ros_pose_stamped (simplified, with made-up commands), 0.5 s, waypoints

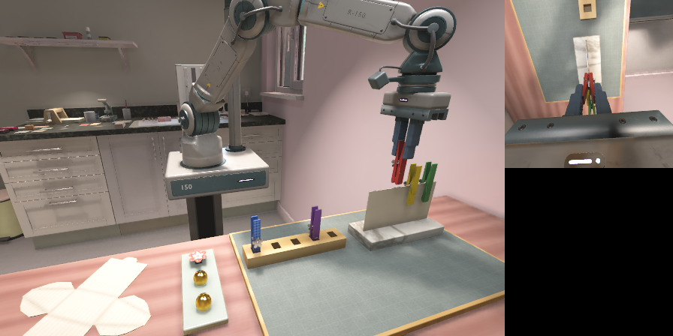R 533 387 221, 0 0 -100, -100 -1 0, 17. Base. Camera 925 -54 363, -91 25 -33, 27 96 -1
pose: {position: {x: 0.5333, y: 0.3871, z: 0.2207}, orientation: {x: -0.712, y: 0.702, z: 0.003, w: 0.000}}
gripper: {position: 0.0170}
base: {forward: 0.0000, left: 0.0000, turn_left: 0.000}

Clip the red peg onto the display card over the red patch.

pose: {position: {x: 0.5346, y: 0.3896, z: 0.1966}, orientation: {x: -0.711, y: 0.703, z: 0.003, w: 0.000}}
gripper: {position: 0.0159}
base: {forward: -0.0001, left: 0.0000, turn_left: 0.000}
